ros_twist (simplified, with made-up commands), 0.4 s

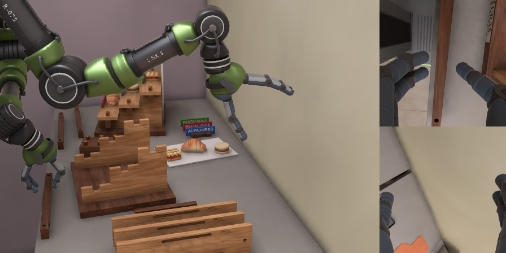R 692 -344 372, 74 -15 -65, 64 -13 76, 126, tips 0 -75 146, 12 74 147, -12 74 147. L 159 -36 84, 0 21 -98, 100 1 0, 35, tips 0 26 146, 12 -26 147, -12 -26 147. Base. Camera 308 -1334 753, 19 91 -37, 98 -21 0

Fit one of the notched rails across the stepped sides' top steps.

right_twist: {linear: {x: 0.000, y: 0.000, z: 0.000}, angular: {x: 0.00, y: 0.00, z: 0.00}}
right_gripper: {position: 0.126}
right_thumb: {thumb_x: 0.000, thumb_y: 0.000, thumb_z: 0.000}
right_index: {index_x: 0.000, index_y: 0.000, index_z: 0.000}
right_middle: {middle_x: 0.000, middle_y: 0.000, middle_z: 0.000}
left_twist: {linear: {x: -0.003, y: 0.020, z: -0.090}, angular: {x: 0.00, y: 0.00, z: 0.00}}
left_gripper: {position: 0.035}
left_thumb: {thumb_x: 0.000, thumb_y: 0.000, thumb_z: 0.000}
left_index: {index_x: 0.000, index_y: 0.000, index_z: 0.000}
left_middle: {middle_x: 0.000, middle_y: 0.000, middle_z: 0.000}
cmd_vel: {linear: {x: 0.000, y: 0.000}, angular: {z: 0.000}}
